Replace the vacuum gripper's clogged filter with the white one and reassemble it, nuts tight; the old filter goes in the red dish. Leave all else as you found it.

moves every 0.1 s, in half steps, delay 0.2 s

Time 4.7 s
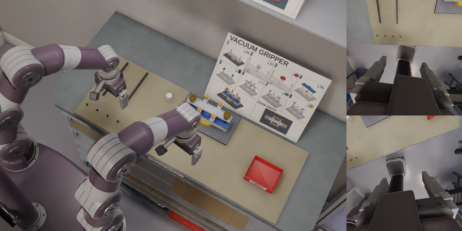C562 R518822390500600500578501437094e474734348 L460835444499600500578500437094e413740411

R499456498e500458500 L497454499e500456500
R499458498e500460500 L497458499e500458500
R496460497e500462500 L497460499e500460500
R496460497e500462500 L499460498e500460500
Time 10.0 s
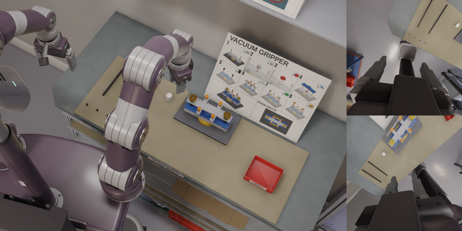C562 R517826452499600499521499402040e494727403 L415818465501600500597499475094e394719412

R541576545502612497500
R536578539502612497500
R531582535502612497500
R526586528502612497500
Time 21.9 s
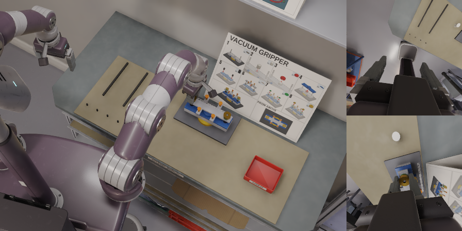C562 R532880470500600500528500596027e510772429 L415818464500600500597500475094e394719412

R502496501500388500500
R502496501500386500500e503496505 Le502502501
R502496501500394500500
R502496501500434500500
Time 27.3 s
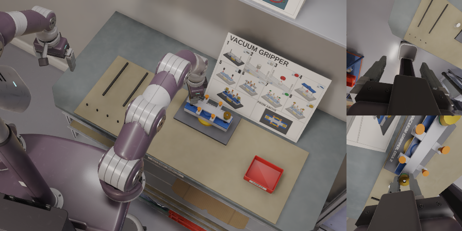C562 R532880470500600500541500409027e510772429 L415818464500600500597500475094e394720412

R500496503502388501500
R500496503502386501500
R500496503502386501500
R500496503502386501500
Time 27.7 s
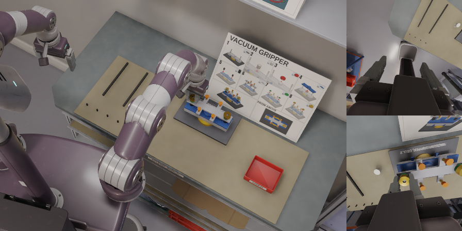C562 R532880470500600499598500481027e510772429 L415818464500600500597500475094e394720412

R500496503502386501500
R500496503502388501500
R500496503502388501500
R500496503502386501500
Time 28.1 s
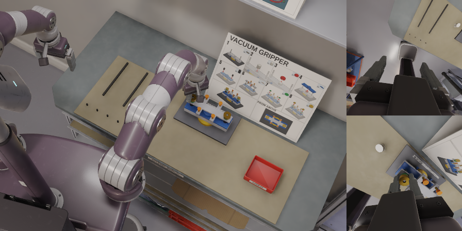C562 R532880470500600499579500562027e510772429 L415818464500600500597500475094e394720412

R499496502500386500500
R499496502500388500500
R499496502502386501500
R499496502500386500500
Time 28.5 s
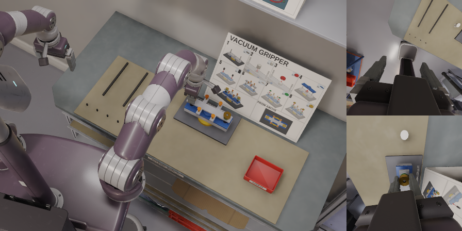C562 R532880470500600500516500599027e510772429 L415818464500600500597500475094e394720412

R499496502500388500500
R499496502500398500500
R499496502500438500500
hold
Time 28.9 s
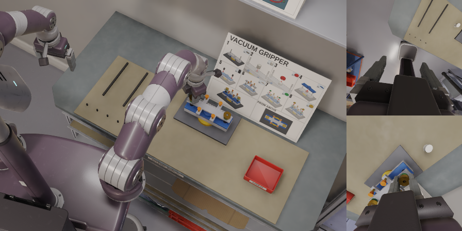C562 R532880470500600500437500577027e510771429 L415818464500600500597500475094e394720412

hold
R499496502500498500510
R499496502500498500509
R498498499
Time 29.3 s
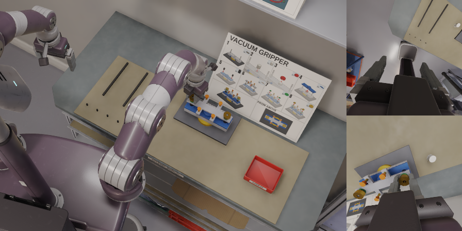C562 R532879471500600500424500566037e510771429 L415818464500600500597500475094e394720412

R500498497500528500500e503496505 Le502502501
R500498497500574500500
R498498496500602500500
R498498499501610498500
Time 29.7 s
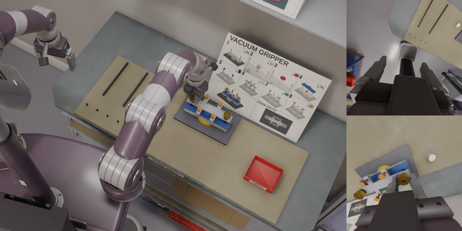C562 R532879471500600500437500577036e511771429 L415818464500600500597500475094e393720411

R498498499501610498500
R498498499500610500500
R498498499500610500500
R497498498500610500500
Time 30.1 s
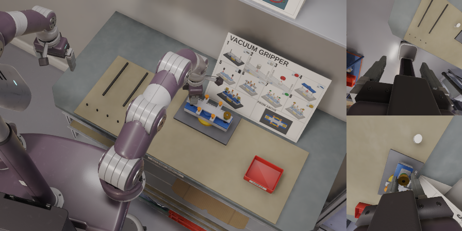C562 R532880471500600500526500597036e511771429 L415818464500600500597500475094e393720411

R497498498500610500500
R500498497500612500500
R500498497500612500500
R498496499500610500500
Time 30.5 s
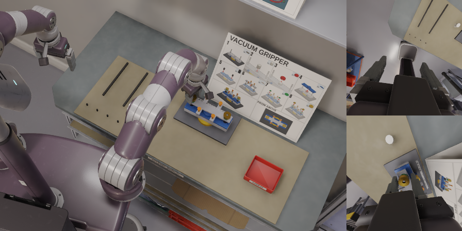C562 R532880471500600500585500553036e511771429 L415818464500600500597500475094e393720411

R498496499498610499500
R498498499498610499500
R498498499501610498500
R497498498501610498500
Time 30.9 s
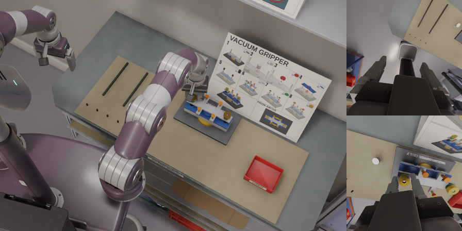C562 R532879471500600499592500460036e511771429 L415818464500600500597500475094e393720411

R497498498501610498500
R498498499500610500500
R498498499500610500500
R498498499501610498500
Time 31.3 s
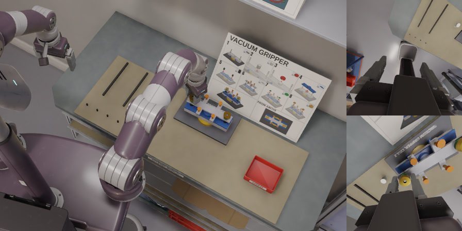C562 R532880471500600499530500405036e510771429 L415818464500600500597500475094e393720411

R498498499501610498500
R500498497500610500484
R500498497500580500500
R498498499501534498500
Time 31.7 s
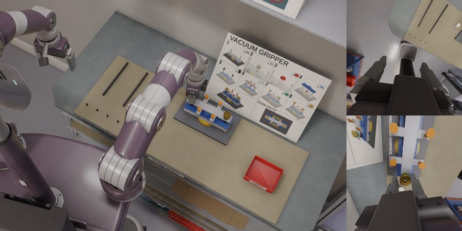C562 R532880471500600500457500410036e511772429 L415818464500600500597500475094e393720411

hold
hold
R499498502503470500500
R499496502502424501504
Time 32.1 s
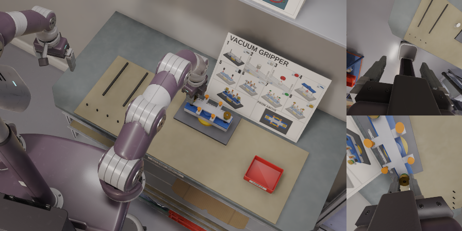C562 R532880470500600499435499424027e511772429 L415818464500600500597500475094e394720411

R499496502500396500500
R499496502502388501500
R499496502502386501500
R499496502500388500500
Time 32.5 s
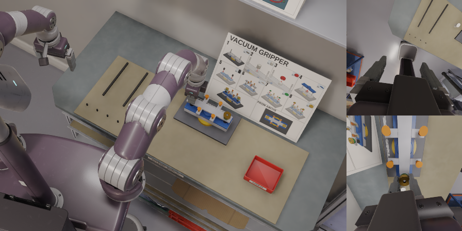C562 R532880470500600500488500401027e511771429 L415818464500600500597500475094e394720411

R499496502500388500500
R499496502500386500500
R499496502500386500500
R499496502500388500500
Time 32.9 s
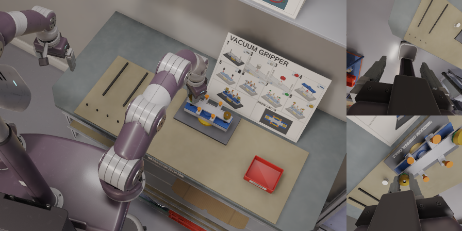C562 R532880470500600500567500426027e510771429 L415818464500600500597500475094e394720411

R499496502499388502500
R499496502499386502500
R499496502500386500500
R499496502502388501500
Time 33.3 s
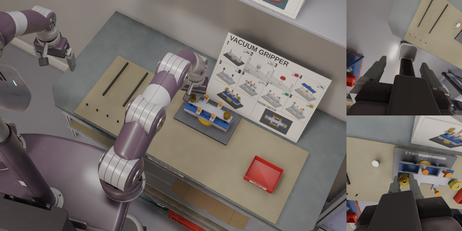C562 R532879470500600499599500513027e510771429 L415818464500600500597500475094e394720411

R499496502502388501500
R499496502500386500500
R500496503500386500500
R500496503500388500500
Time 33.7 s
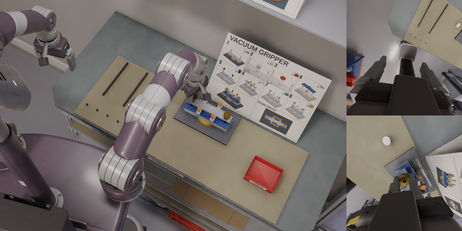C562 R532879470500600500564500577027e510771429 L415818464500600500597500475094e394720411

R500496503500388500500
R500496503499386502500
R500496500499386502500
R500498500503388500500
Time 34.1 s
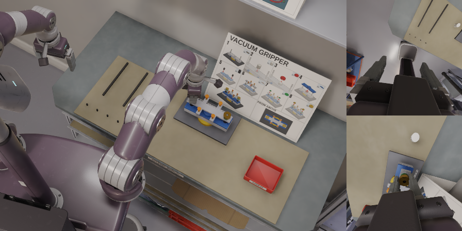C562 R532879471500600499473501596027e510772429 L415818464500600500597500475094e394720412

R499496502503418500500
R499496502500462500500
hold
hold
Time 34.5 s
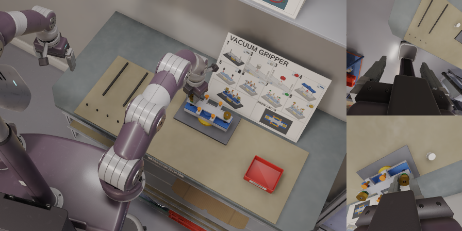C562 R532879470500600499424501565027e510771429 L415818464500600500597500475094e394720411

R499494502503500500500
hold
R502494501
hold
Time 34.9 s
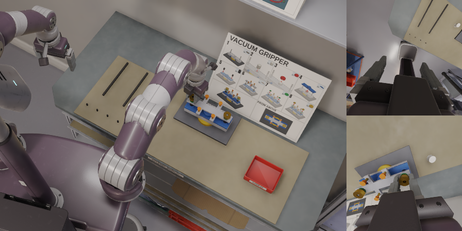C562 R532879470500600500424500565027e510771429 L415818464500600500597500475094e394720411

hold
R499496502
R499492502501502498500
R499480502501514498500
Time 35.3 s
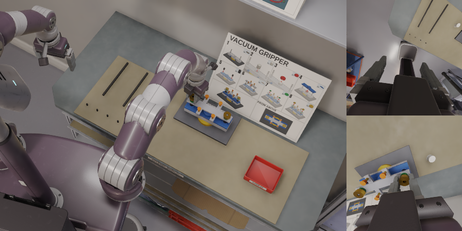C562 R532879471500600500424500565027e510771429 L415818464500600500597500475094e394720411

R495466503500532500500
R476464514500562500500
R453470524500586500500
R429480538501586498500
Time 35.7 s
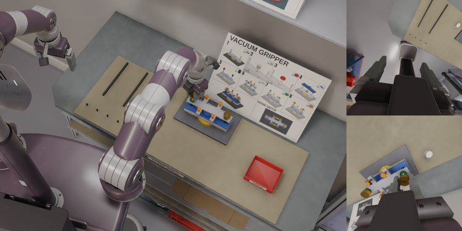C562 R530874472500600500445500583027e508767428 L415818464500600500597500475094e394720411

R413490548501580498500
R408496552500582500500
R409500550502592501500
R414514547502602501500
